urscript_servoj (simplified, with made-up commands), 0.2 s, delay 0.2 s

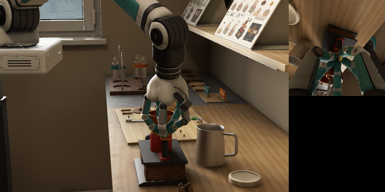R joints 47 58 63 11 72 160, 525 -436 148, -1 27 -96, -85 51 15, 13, tips 0 -13 141, 20 -7 145, 13 14 143, -6 11 144, -11 -1 144. Torso joints 761. Base. Camera 472 -1559 488, 0 97 -22, 100 0 -1
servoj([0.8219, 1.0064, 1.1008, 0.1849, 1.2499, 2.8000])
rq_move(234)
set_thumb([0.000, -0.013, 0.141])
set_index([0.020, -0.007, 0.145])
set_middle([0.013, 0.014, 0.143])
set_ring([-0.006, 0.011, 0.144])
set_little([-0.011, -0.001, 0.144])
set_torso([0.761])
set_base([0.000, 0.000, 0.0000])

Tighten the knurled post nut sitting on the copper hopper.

servoj([0.8213, 1.0075, 1.0990, 0.1847, 1.2510, 2.8047])
rq_move(194)
set_thumb([0.000, -0.028, 0.147])
set_index([0.025, -0.008, 0.146])
set_middle([0.015, 0.022, 0.148])
set_ring([-0.016, 0.022, 0.147])
set_little([-0.026, -0.008, 0.147])
set_base([0.000, 0.000, 0.0003])
